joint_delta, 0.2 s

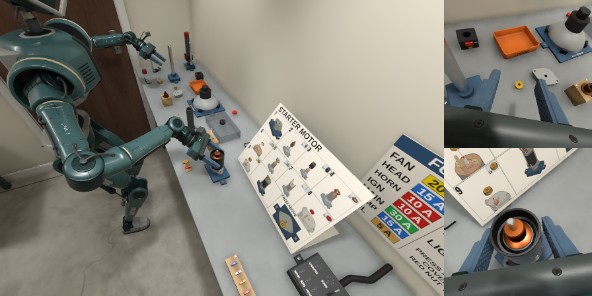R joints 35 70 -51 109 -164 69 83, 525 -454 86, 67 -45 -59, -56 -83 0, 65. L joints -22 69 22 123 -100 45 -10, 455 334 163, 71 -41 -57, -50 -86 0, 49. Torso joints 410. Base. Camera 330 -933 673, 28 64 -71, 93 -37 3

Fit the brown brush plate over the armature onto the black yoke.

R499509503521504514504505 L499499502500500501499500 B500500500
